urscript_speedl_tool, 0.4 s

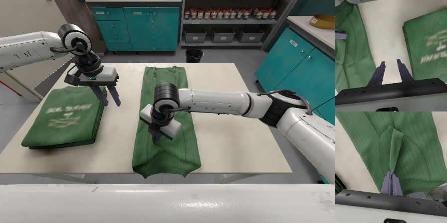R -49 482 200, -18 98 0, 83 15 -53, 4. L -243 411 336, 0 100 0, -100 0 0, 44. Base. Head 0 55. Camera 1323, 0 82 57, 100 0 0

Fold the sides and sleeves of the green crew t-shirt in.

speedl(in_tool([0.000, -0.020, 0.016, -0.14, 0.07, 0.00]), a=5) # right
rq_move(202) # right
speedl(in_tool([0.000, 0.000, 0.000, 0.00, 0.00, 0.00]), a=5) # left
rq_move(168) # left
set_base([0.000, 0.000, 0.000])
set_head([0.00, 0.00])
